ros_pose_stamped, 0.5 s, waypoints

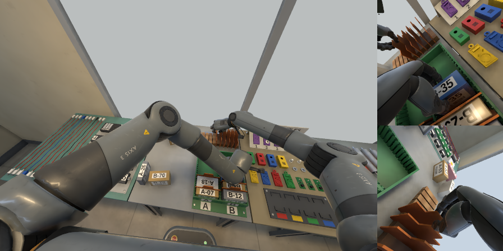R 688 -137 112, 39 -2 -92, 5 100 0, 12, tips 17 32 123, 25 61 125, 6 61 125, -13 40 67. L 421 -196 77, -30 2 -95, -95 7 30, 37, tips 17 -20 124, 26 -73 125, 6 -73 124, -13 -42 57. Base. Camera 129 7 742, 68 6 -73, 9 -100 0
right_pose: {position: {x: 0.6877, y: -0.1374, z: 0.1119}, orientation: {x: 0.025, y: 0.980, z: -0.006, w: 0.199}}
right_gripper: {position: 0.0123}
right_thumb: {thumb_x: 0.0169, thumb_y: 0.0324, thumb_z: 0.1232}
right_index: {index_x: 0.0248, index_y: 0.0613, index_z: 0.1249}
right_middle: {middle_x: 0.0056, middle_y: 0.0610, middle_z: 0.1247}
right_ring: {ring_x: -0.0131, ring_y: 0.0403, ring_z: 0.0668}
left_pose: {position: {x: 0.4206, y: -0.1956, z: 0.0766}, orientation: {x: 0.674, y: -0.722, z: -0.111, w: 0.105}}
left_gripper: {position: 0.0367}
left_thumb: {thumb_x: 0.0166, thumb_y: -0.0200, thumb_z: 0.1235}
left_index: {index_x: 0.0259, index_y: -0.0732, index_z: 0.1245}
left_middle: {middle_x: 0.0056, middle_y: -0.0732, middle_z: 0.1244}
left_ring: {ring_x: -0.0135, ring_y: -0.0420, ring_z: 0.0565}
base: {forward: 0.0000, left: 0.0000, turn_left: 0.000}

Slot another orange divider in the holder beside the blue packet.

right_pose: {position: {x: 0.6879, y: -0.1419, z: 0.1105}, orientation: {x: 0.025, y: 0.980, z: -0.006, w: 0.199}}
right_gripper: {position: 0.0000}
right_thumb: {thumb_x: 0.0169, thumb_y: 0.0404, thumb_z: 0.1241}
right_index: {index_x: 0.0235, index_y: 0.0516, index_z: 0.1251}
right_middle: {middle_x: 0.0056, middle_y: 0.0518, middle_z: 0.1248}
right_ring: {ring_x: -0.0133, ring_y: 0.0402, ring_z: 0.0669}
left_pose: {position: {x: 0.4211, y: -0.1954, z: 0.0738}, orientation: {x: 0.674, y: -0.722, z: -0.111, w: 0.106}}
left_gripper: {position: 0.0398}
left_thumb: {thumb_x: 0.0166, thumb_y: -0.0188, thumb_z: 0.1236}
left_index: {index_x: 0.0259, index_y: -0.0756, index_z: 0.1248}
left_middle: {middle_x: 0.0056, middle_y: -0.0754, middle_z: 0.1244}
left_ring: {ring_x: -0.0135, ring_y: -0.0421, ring_z: 0.0565}
